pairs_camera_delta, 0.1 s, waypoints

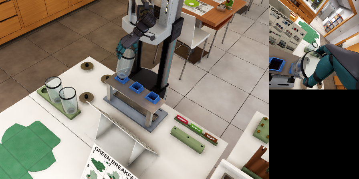R -42 -199 1426, -13 62 77, -86 32 -40, 90, tips 15 -5 122, 21 102 119, 4 98 123, -12 96 120, -28 96 102. Base. Camera 2067, 6 -68 -73

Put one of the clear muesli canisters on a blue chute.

position x=+4 y=+4 z=+2 grip=-14 thumb thumb_x=+0 thumb_y=+21 thumb_z=+1 index index_x=+0 index_y=-8 index_z=+2 middle middle_x=+0 middle_y=-9 middle_z=+0 ring ring_x=-1 ring_y=+1 ring_z=+0 little little_x=+0 little_y=+1 little_z=+0 | base forward=+0 left=-1 turn_left=+0.0
